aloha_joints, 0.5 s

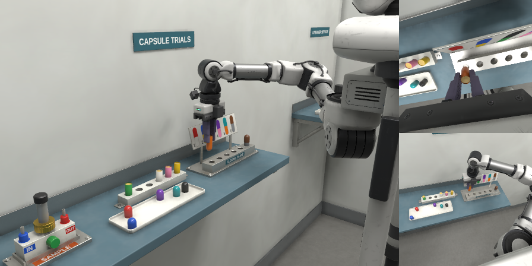R joints 55 106 -79 113 -71 93 -121, 675 33 118, 0 0 -100, 1 -100 0, 19. Torso joints 618. Base. Camera -37 940 484, 61 -74 -29, -77 -64 0
[0.959, 1.857, -1.376, 1.965, -1.233, 1.628, -2.109, 0.17, 0.618, 0.000, 0.000, 0.000]

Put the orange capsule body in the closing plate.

[1.224, 1.802, -1.365, 1.972, -1.277, 1.663, -2.367, 0.15, 0.618, 0.000, 0.000, 0.000]
